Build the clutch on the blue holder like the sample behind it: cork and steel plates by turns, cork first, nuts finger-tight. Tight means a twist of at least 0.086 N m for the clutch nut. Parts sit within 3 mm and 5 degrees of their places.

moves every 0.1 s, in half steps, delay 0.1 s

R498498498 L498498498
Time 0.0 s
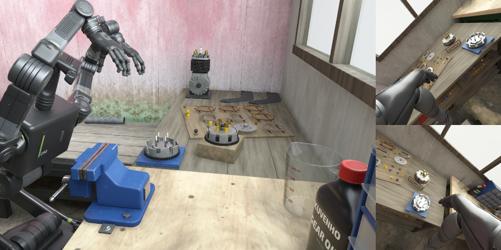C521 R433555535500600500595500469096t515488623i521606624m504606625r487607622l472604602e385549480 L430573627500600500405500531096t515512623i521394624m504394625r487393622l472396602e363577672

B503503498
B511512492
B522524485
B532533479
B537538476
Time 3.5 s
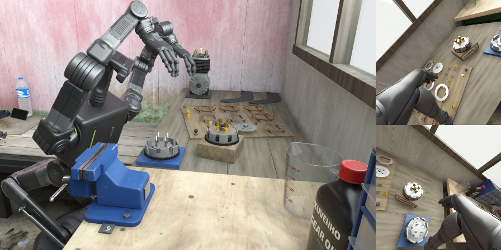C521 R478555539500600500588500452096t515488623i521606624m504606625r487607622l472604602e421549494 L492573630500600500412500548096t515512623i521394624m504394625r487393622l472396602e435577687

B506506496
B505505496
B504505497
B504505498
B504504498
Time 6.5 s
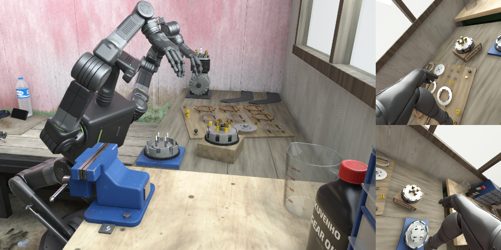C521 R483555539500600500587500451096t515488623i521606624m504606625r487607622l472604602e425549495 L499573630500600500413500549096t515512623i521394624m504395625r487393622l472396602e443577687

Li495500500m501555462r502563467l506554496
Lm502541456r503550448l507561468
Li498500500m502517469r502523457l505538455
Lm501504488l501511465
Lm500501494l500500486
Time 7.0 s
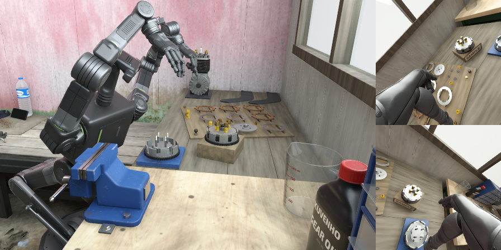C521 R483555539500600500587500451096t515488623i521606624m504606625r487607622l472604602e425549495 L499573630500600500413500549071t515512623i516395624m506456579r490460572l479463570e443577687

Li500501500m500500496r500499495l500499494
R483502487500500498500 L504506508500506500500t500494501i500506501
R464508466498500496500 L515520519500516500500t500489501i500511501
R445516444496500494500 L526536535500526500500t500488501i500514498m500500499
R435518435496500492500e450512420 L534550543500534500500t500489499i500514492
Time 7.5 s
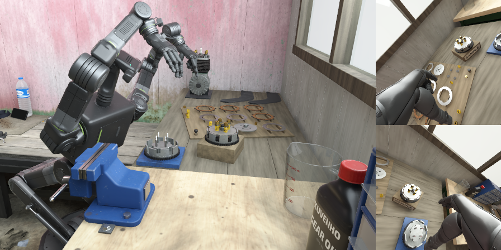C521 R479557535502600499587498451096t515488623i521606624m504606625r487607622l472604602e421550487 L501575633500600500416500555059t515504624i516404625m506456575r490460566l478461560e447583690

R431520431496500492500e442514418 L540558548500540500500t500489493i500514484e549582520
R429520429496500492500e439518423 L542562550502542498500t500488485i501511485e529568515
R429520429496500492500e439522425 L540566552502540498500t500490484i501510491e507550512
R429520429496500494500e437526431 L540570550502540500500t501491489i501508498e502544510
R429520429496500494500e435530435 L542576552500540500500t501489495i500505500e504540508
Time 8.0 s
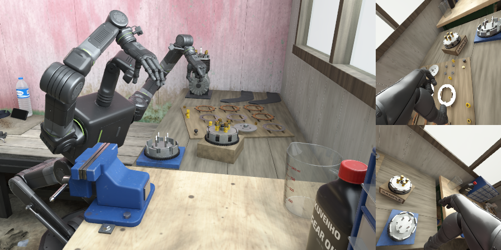C521 R463562517509599495587490451096t515488623i521606624m504606625r487607622l472604602e406555467 L511591645500600500439500579030t516486609i517425608m506456574r490460566l478461560e454599694

R431520429496500494500e433536439 L542582550502540500500t500498499i500502499l501500499e504534506
R431520429496500492500e429540441 L540588550502540498500t500491497i501510496m500500498r500500498l501499498
R431520429496500492500e426544445 L540594550502540498500t500498500i500501500m500500501r501500500l501500500
R431520431496500494500e424548451 L538592548500538500500m500500501r500500501
R429522429496500494500e424556455 L536592546502536500500t500501501m500500501r500500501l500500501
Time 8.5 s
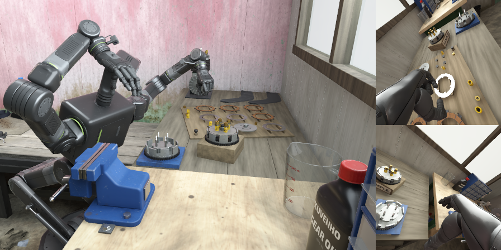C521 R448567501515599492586483451096t515488623i521606624m504606625r487607622l472604602e391563455 L521611656500600500466500594015t516476606i518434606m506457573r490460565l479461559e454605695

R431522429496500492500e424560461 L530578537502530500500t501500500
R429520429496500492500e420566463 L519562527502522498500
R429520429496500492500e421568471 L509536514500512498500
R431520431496500494500e423570477 L502514506
R431520429496500494500
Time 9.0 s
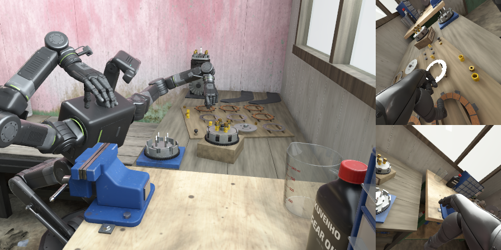C521 R430573482522597488584475452096t515488623i521606624m504606625r487607622l472604602e367583444 L528629665500600499489501599018t517476606i517430608m506457574r490460566l479461560e458607694

R431522429496500492500
R431522431496500492500e430586495
R431520431496500492500e432584503
R441518439496500494500e440572509
R450514450496502494500
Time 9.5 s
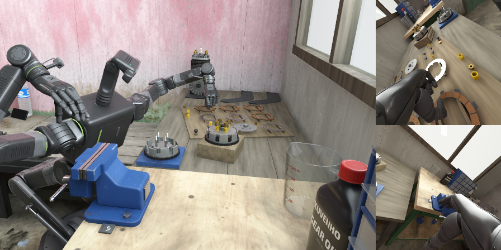C521 R413579465528595485583468454096t515488623i521606624m504606625r487607622l472604602e350603443 L528629665500600500489500599018t517476606i517430608m506457574r490460566l479461560e458607694

R467510469
R483502487498500498500
hold
hold
hold
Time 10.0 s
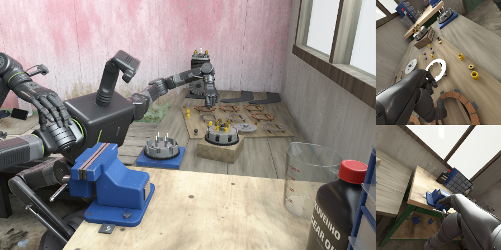C521 R408580459530594483582465454096t515488623i521606624m504606625r487607622l472604602e345608445 L528629665500600500488500599018t517476606i517430608m506457574r490460566l479461560e458607694

hold
hold
R498498500 L498496498
hold
L498496500
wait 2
L498500500
L498512502
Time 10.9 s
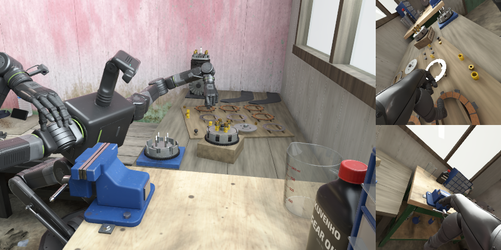C521 R408580459530594483582466454096t515488623i521606624m504606625r487607622l472604602e345608445 L528629665500600500488500599018t517476606i517430608m506457574r490460566l479461560e458607694

L500524502
L500526502
L498522502
L498514502
L498504500
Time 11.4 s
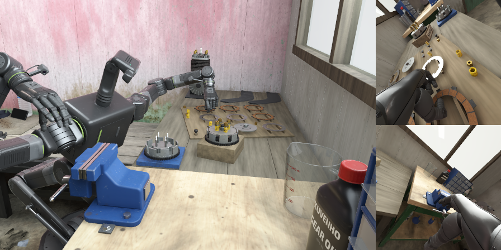C521 R408580459530594483582466454096t515488623i521606624m504606625r487607622l472604602e345608445 L528635665500600500488500599018t517476606i517430608m506457574r490460566l479461560e456607694

hold
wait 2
Lt500495500i500505500
hold
Li500505500
Lt500498500i500505500
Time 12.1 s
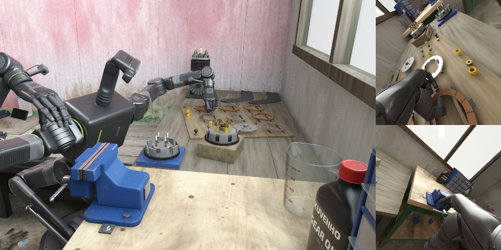C521 R408580459530594483582466454096t515488623i521606624m504606625r487607622l472604602e345608445 L528635665500600500488500599011t517472606i517434608m506457574r490460566l479461560e456607694

Li500505500
Lt500498500i500505500
Li500500499
Lt500499499i500502499r500500499l500500499
Lt501497498i501504498m500500497r500500497l500500498
Lt500496497i501506497l501500497
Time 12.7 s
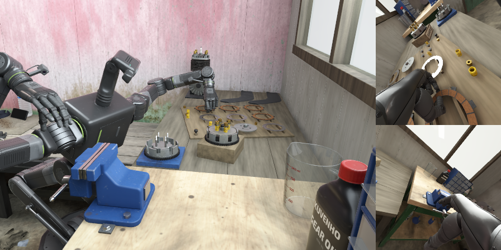C521 R408580459530594483582466454096t515488623i521606624m504606625r487607622l472604602e345608445 L528635665500600500488500599008t517470606i518438608m506457573r490460565l479461559e456607694

L498494500m500500497r500500497
L498488500t500495498i501507497m500500497r500500497l501499497
L498482500m500500497r500500497
L500478500t500495498m500500497r500500497l500500498
L498470498m500500497r500500497l500500498
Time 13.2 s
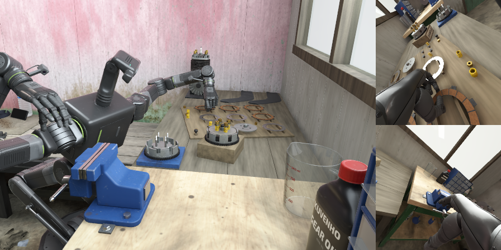C521 R408580459530594483582466454096t515488623i521606624m504606625r487607622l472604602e345608445 L528632665500600500488500599007t518470607i518439607m506457568r490460561l479460555e457607694

L498458496
L489456474502502500500i501506498m500500497r500499497l500499498
L479466441502504500500
L468478411
L463482398500504500500t500494496m500499498r499499499l500499499
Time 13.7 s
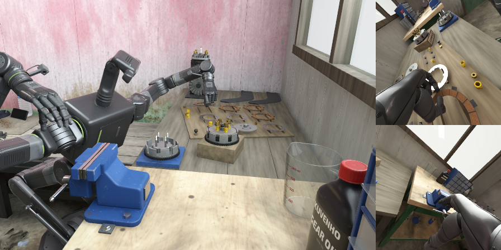C521 R408580459530594483582466454096t515488623i521606624m504606625r487607622l472604602e345608445 L525624655500600501490499600007t518470607i518440607m506457565r490459557l479459552e458607694

L459484392498506500500
L461484390498506500500
L461484390498506500500m500499499r500498499l500500499
L461486392
L461486392498504500500
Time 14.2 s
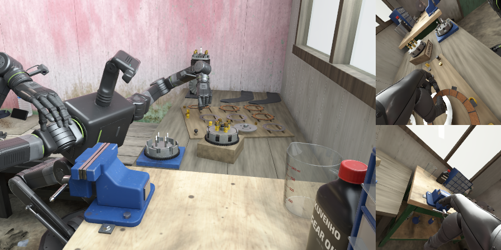C521 R408580459530594483582466454096t515488623i521606624m504606625r487607622l472604602e345608445 L515621628500600500495500600007t518469607i518439607m506455562r490457556l478458551e463607692

L461486390500506500500
R498498500 L461484390500506500500
L459486390498506502500
L459486392498504502500
L461486392498504500500e601520429
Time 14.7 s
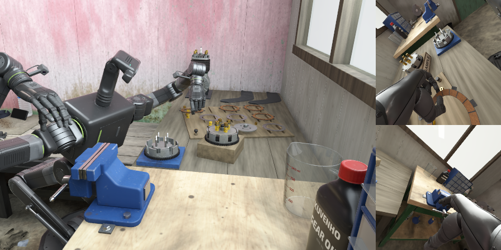C521 R408580459530594483582466454096t515488623i521606624m504606625r487607622l472604602e345608445 L507618603500600501499499600007t518469607i518439607m506455562r490457556l478458551e478611686

L461486390500504500500
L459486390500506500500
L459488392500506500500i501505499
L461488392498506500500
L461488392
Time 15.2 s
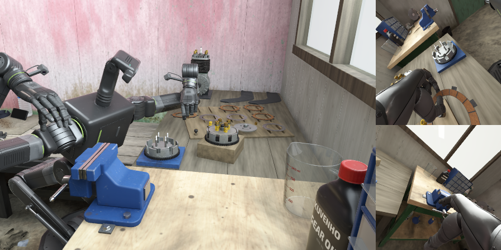C521 R408580459530594483582466454096t515488623i521606624m504606625r487607622l472604602e345608445 L496615573500600501504499600007t518469607i518439608m506455562r490457556l478458551e507614657

L461488392498504500500e553476388
L459488392498506500500e541468386
L459490392
L461490392498506500500
L461490392
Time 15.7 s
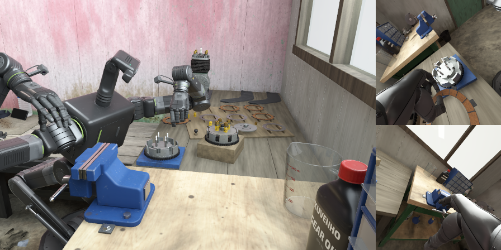C521 R408580459530594483582466454096t515488623i521606624m504606625r487607622l472604602e344608445 L488613548499600501508499600007t518469607i518439608m506455562r490457556l478458551e516608635

L461490392500506498500
L461490394
L463496398498504500500
L466502405498504500500
L475518431498504500500
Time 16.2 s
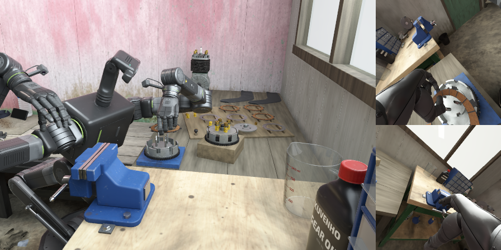C521 R408580459530594483582466454096t515488623i521606624m504606625r487607622l472604602e345608445 L478612521500600501512499599007t518469607i518439608m506455562r490457556l478458551e517602605

L487532467
L498534494e504518502
hold
L500504504
hold
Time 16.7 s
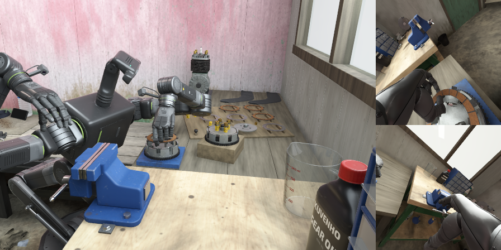C521 R408580459530594483582466454096t515488623i521606624m504606625r487607622l472604602e345608445 L476618514500600500513500599007t518469607i518439608m506455562r490457556l478458551e516604598

L498498502
hold
hold
L500498504
hold
L500496504
L500496504
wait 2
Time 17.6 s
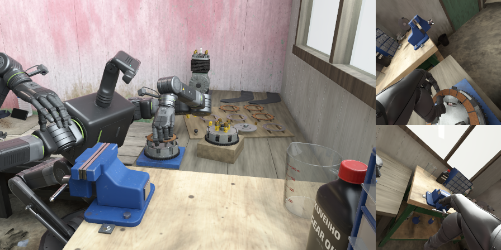C521 R408580459530594483582466454096t515488623i521606624m504606625r487607622l472604602e345608445 L476618514500600500513500599007t518469607i518439608m506455562r490457556l478458551e516604598

L500510502496502502500
L500520500494504504500
L500526500494502504500
L498524502
L498520502
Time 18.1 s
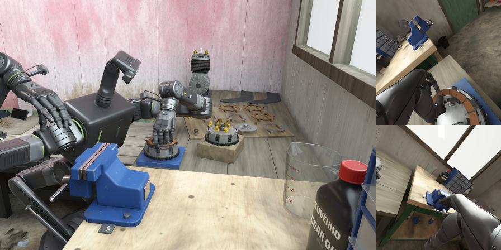C521 R408580459530594483582466454096t515488623i521606624m504606625r487607622l472604602e345608445 L476622514498600497515503599007t518469607i518439608m506455562r490457556l478458551e517609600

L498516502
L500508502
hold
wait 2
Lt500497498i500503499
L500496504t499500500i500501500
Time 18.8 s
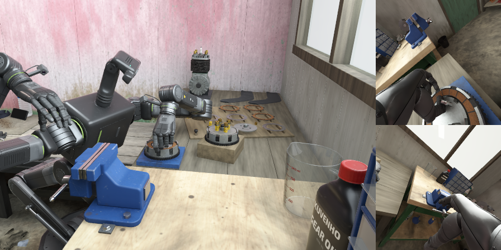C521 R408580459530594483582466454096t515488623i521606624m504606625r487607622l472604602e345608445 L476625514498600497515503599007t518469607i518439608m506455562r490457556l478458551e517611601

L500494504t500501500i500499500
Lt500502500i500498500
Lt500503500i500497500
L498492504t500505500i500495500m500501502r500501502l500501501
L498476504t499505499i499493499m500502507r500502504l500501503
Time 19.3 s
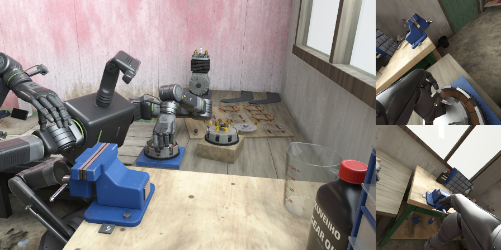C521 R408580459530594483582466454096t515488623i521606624m504606625r487607622l472604602e345608445 L476624514498600497515503599013t518473608i518435608m506455563r490457556l478459551e517610601

L498458502m500501508r500503505l501502506
L498446502m500501507r500501506
L498446502m500500505l501500502
L500462502r500499503l500500502
Lm500500502r500500502
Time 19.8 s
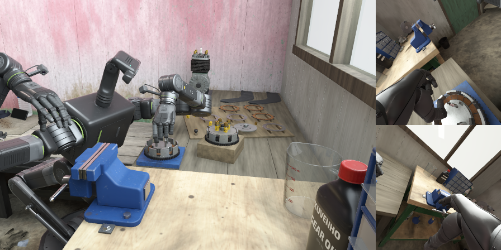C521 R408580459530594483582466454096t515488623i521606624m504606625r487607622l472604602e345608445 L476614514498600497514503599018t517476606i517430607m506457573r490459563l479460556e516604599

Lr500500502
Lm500500501l500500502
Lr500501501
L498482504t500499500i500501500r500501501l501500501
L498452504
L506426510
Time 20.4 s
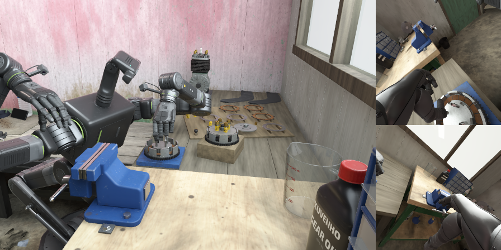C521 R408580459530594483582466454096t515488623i521606624m504606625r487607622l472604602e345608445 L476611514498600497514503599018t517476606i517430607m506457574r490460566l479461559e516602598

L521410521e490450506
L542420542500498500500e495458528
L565446563502496500500
L581474576502494500500
L588492582502494500500
